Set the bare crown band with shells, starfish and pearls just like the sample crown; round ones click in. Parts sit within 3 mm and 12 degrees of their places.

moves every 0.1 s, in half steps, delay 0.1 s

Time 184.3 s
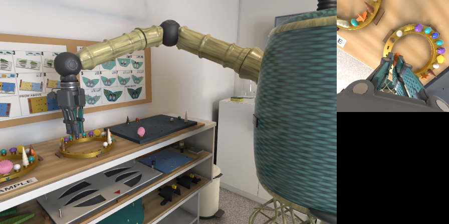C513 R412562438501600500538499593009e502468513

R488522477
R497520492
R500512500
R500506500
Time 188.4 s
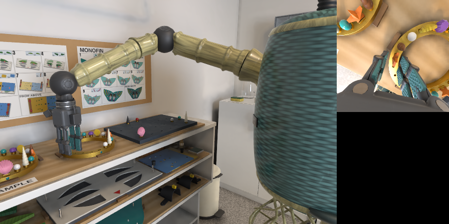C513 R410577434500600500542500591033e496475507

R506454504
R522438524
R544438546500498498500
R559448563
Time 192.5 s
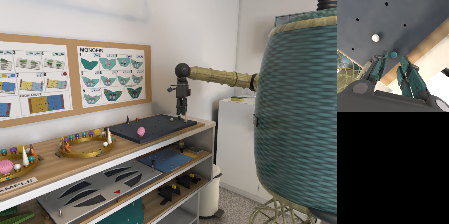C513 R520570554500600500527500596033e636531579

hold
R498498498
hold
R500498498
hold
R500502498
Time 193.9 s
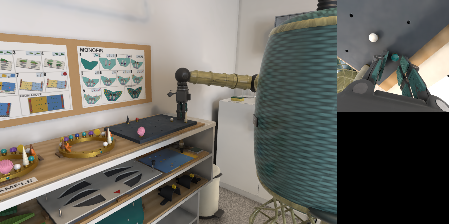C513 R520577554500600500527500596034e637532579

hold
R500498498500500500466
hold
hold
hold
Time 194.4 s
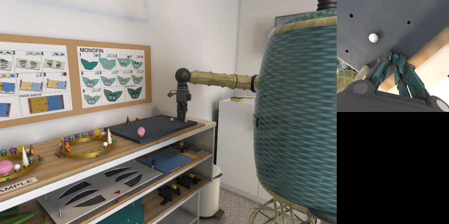C513 R520576554500600500527500596016e637532579

hold
hold
R500478498
R496454494
R478440472
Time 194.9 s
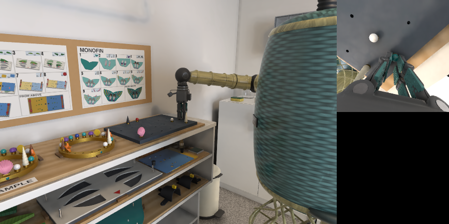C513 R520575554500600500527500596015e637532579

R458438448500498500500
R441452431
R436468421500498500500
R433476416500496500500
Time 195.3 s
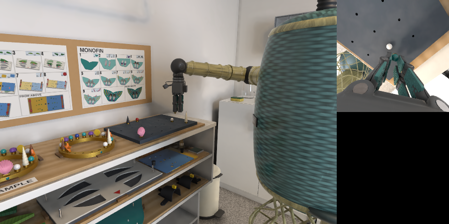C513 R510562542500600500526499597015e620509583

R431482416
R431486416498498502500e397408486
R431490416498498502500
R431492416498496502500
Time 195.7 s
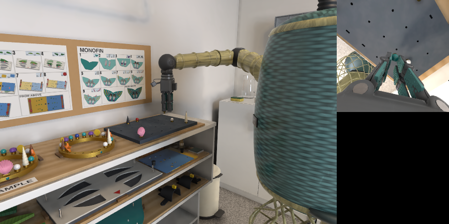C513 R494558523501600501524499597015e596486579

R429492414
R429492414498498502500
R429494416498496500500
R428496418
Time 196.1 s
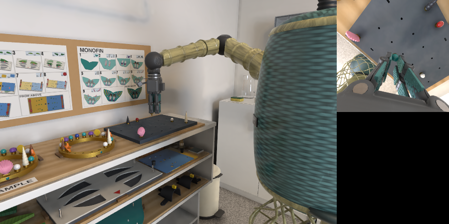C513 R480557507501600501522499598015e578474573

R430498418500498502500
R431496416e406474448
R429498416498498502500
R429500416498496502500
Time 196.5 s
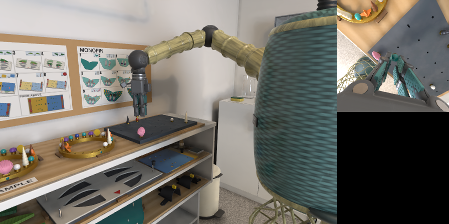C513 R465556489501600501520499598015e555464561

R427500416
R429500416500498502500
R429502416500496502500
R429504416
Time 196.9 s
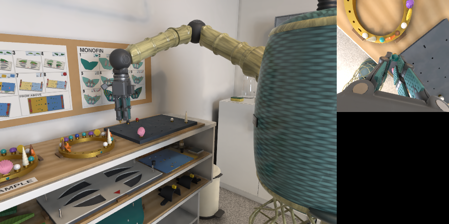C513 R449557470501600501518499598015e535460546

R428506418498498502500
R428508418498496502500
R428510418500496502500
R430514420
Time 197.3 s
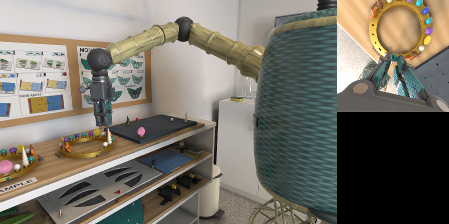C513 R434558452501600500515500599015e517461530

R434516424500498502500
R449526440
R463532459500498502500
R480530480
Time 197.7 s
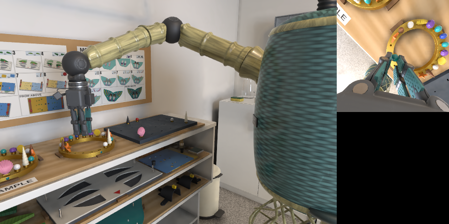C513 R419563434501600500513499599015e502466511

R493522493
R498514498
R500506500
R500502502
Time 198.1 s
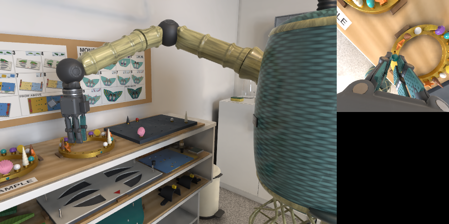C513 R417567433500600500512500599015e500468510

hold
hold
hold
R500516500
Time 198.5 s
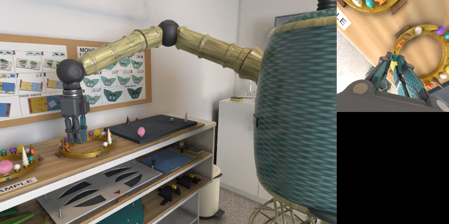C513 R417567433500600500513500599015e500468510

R500530502
R500532502
R500526500
R500518500
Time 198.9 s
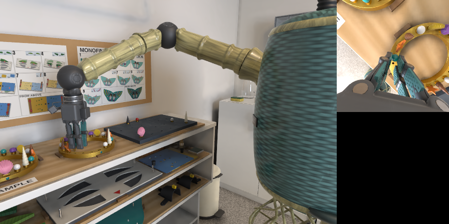C513 R417574433500600500513500599015e499471510

R500510500
hold
hold
hold
R500508500
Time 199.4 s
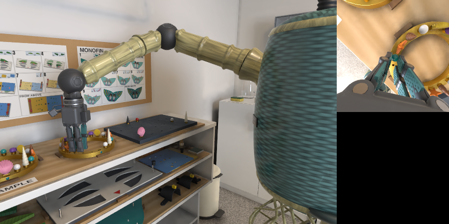C513 R417575433500600500512500599015e499472510

R500516500
R500516500e496514504
R500514500
R500514500
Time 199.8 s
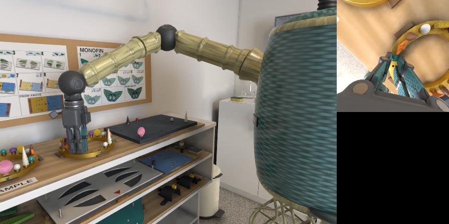C513 R417577433500600500513500599015e498473511

R500512500
R500504500
R500496500
R500492500
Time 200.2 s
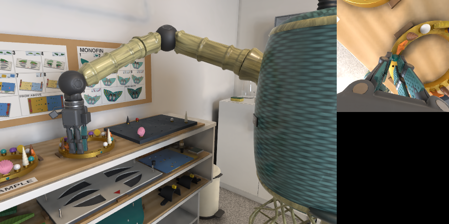C513 R417577433500600500513500599015e498473511

R500490500
hold
hold
hold
R500502500
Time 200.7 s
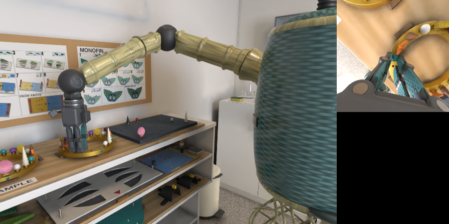C513 R417576433500600500513500599015e499473511

R500506500
R500506500
hold
hold
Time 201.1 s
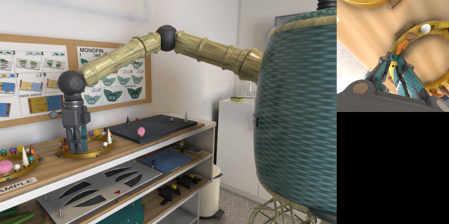C513 R417577433500600500513500599015e498473511

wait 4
R502500500500500500518
hold
hold
R500500500
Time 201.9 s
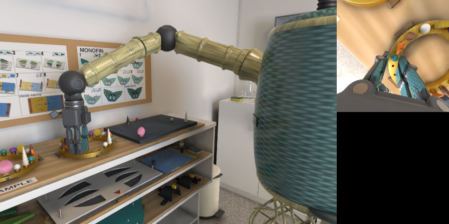C513 R417577433500600500513500599034e498473511

hold
hold
R500476500
R506452502
R524436520
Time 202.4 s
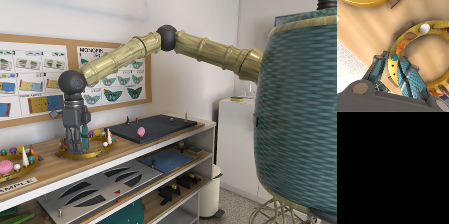C513 R417575434500600500513500599034e499472511

R543432538500498500500
R560442555500496500500
R571456564500496498500
R575468566500496498500
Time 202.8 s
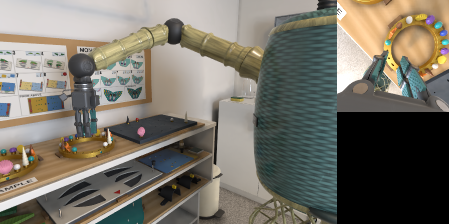C513 R428560443499600500511500599034e512462525

R577476570500496498500
R580482575500496498500
R580486575500496498500
R578488573500496498500
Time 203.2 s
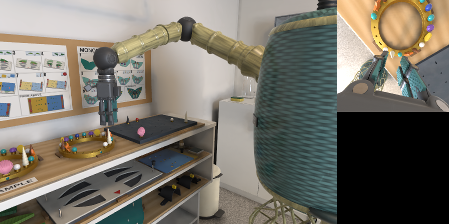C513 R445555459499600500508500600034e530459542

R579490571500496498500
R580492573500496498500
R580494573500496498500e593520568
R578496573502496498500e593526564
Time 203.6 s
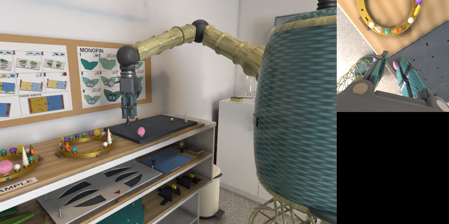C513 R462553475499600499505501600033e550462557

R578496573502496498500e595530560
R578498573500496498500
R580500573500496498500
R580500573502496498500
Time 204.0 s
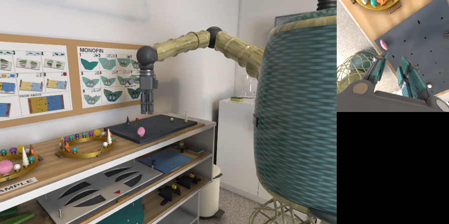C513 R480552491499600499502501600033e573470570

R581502571502496498500
R579504571500496498500
R578506573500496498500
R578508573502496498500
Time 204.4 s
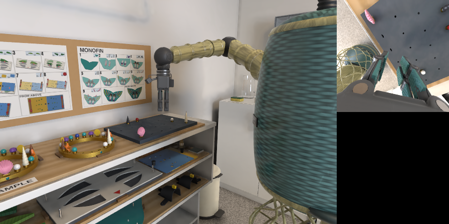C513 R497553508499600499499501600033e598485579

R578510573502496498500
R576512572502496498500
R577516570502496498500
R573522566502496498500
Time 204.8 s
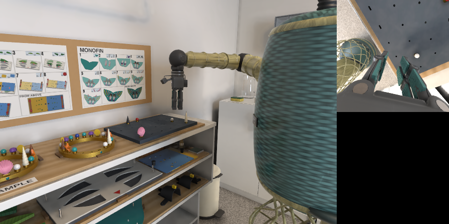C513 R515555524499600500495500600033e623512582

R565528559502496498500
R548538546
R532544529
R515536513
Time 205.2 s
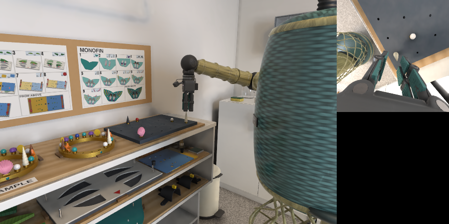C513 R527562536499600500493500600034e637534578

R504524502
R500514500
hold
R500502500
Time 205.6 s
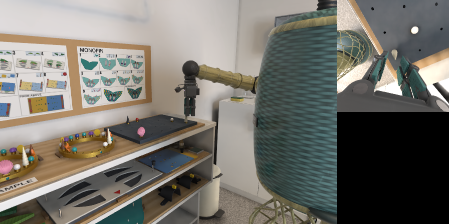C513 R528567537500600500493500600034e639535578

hold
hold
hold
R498514498
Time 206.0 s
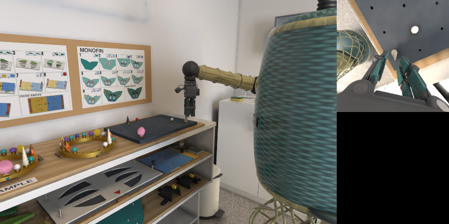C513 R529567537500600500493500600034e639535578

R498528496
R498532496
R498530498
R500524498
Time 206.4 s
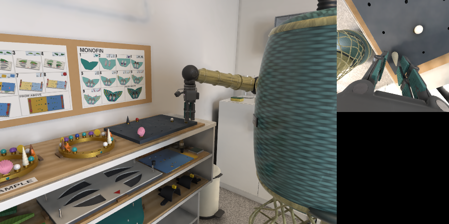C513 R528574537500600501493499600034e639535578

R500518498
R500512500
R500506500
R500502498
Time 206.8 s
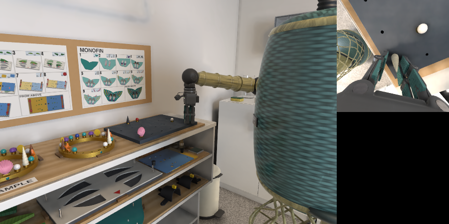C513 R528577537500600501493499600034e640536578

hold
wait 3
R500500500498498500466
hold
R500500498500500500500
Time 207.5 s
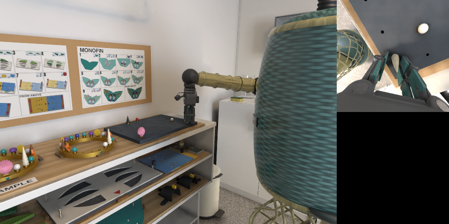C513 R528577537500600500493500600034e640536577

hold
hold
R500498500
hold
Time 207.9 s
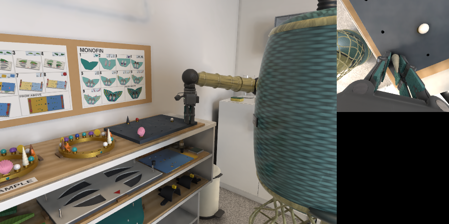C513 R528577537500600500493500600015e640536577

hold
hold
hold
R500478498
R496454496
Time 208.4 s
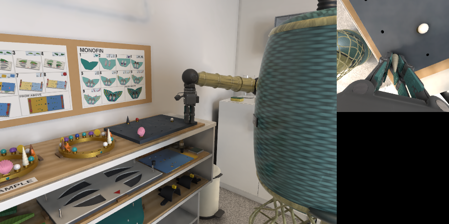C513 R528577537500600500493500600015e640536577

R483436483
R467430465
R448442448500498500500
R435458435500498500500
